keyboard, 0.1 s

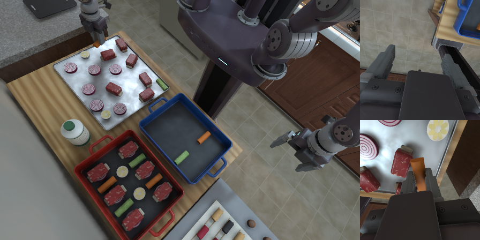R -277 689 705, 0 100 0, -90 -1 43, 23. L 438 543 149, 0 100 0, -69 0 72, 94. Base. Camera 774, 14 90 42, 99 -15 0

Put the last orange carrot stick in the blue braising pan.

R> d13 r5 s18 e1 x3
